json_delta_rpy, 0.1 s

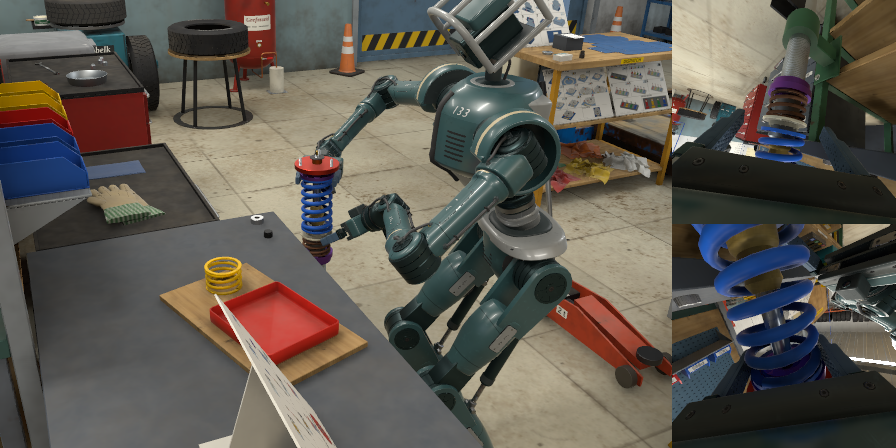R 418 -153 918, 31 95 -1, -95 31 0, 85. L 362 -106 783, 50 -63 -59, 78 63 0, 105. Base. Camera 680 1502 1602, -17 -88 -43, -98 18 2

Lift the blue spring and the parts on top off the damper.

{"right": {"position": {"x": 0.0, "y": 0.0, "z": 5.5}, "grip": 0.65}}
